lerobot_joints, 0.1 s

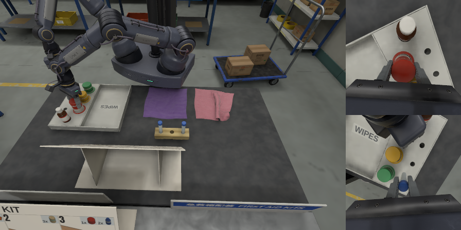R joints 39 16 12 119 -20 36 -64, 362 -350 161, 11 13 -99, 77 -63 0, 20. L joints -45 81 7 57 -34 54 58, 460 -250 84, 17 -3 -98, -17 -99 0, 50. Torso joints 581. Base. Camera 834 463 747, -59 -23 -77, -38 93 1
{"right_j1.pos": 38.9, "right_j2.pos": 15.9, "right_j3.pos": 12.2, "right_j4.pos": 118.8, "right_j5.pos": -19.8, "right_j6.pos": 35.8, "right_j7.pos": -64.1, "right_grip.pos": 19, "left_j1.pos": -45.2, "left_j2.pos": 81.1, "left_j3.pos": 6.8, "left_j4.pos": 56.8, "left_j5.pos": -33.6, "left_j6.pos": 53.9, "left_j7.pos": 58.3, "left_grip.pos": 46, "t1.pos": 580.9, "forward.pos": 0.0, "left.pos": 0.0, "turn_left.pos": 0.0}

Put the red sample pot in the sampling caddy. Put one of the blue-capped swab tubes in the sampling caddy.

{"right_j1.pos": 38.9, "right_j2.pos": 15.9, "right_j3.pos": 12.2, "right_j4.pos": 118.8, "right_j5.pos": -19.7, "right_j6.pos": 35.8, "right_j7.pos": -64.1, "right_grip.pos": 15, "left_j1.pos": -45.2, "left_j2.pos": 82.0, "left_j3.pos": 6.7, "left_j4.pos": 56.4, "left_j5.pos": -33.6, "left_j6.pos": 53.4, "left_j7.pos": 58.4, "left_grip.pos": 42, "t1.pos": 580.9, "forward.pos": 0.0, "left.pos": 0.0, "turn_left.pos": 0.0}
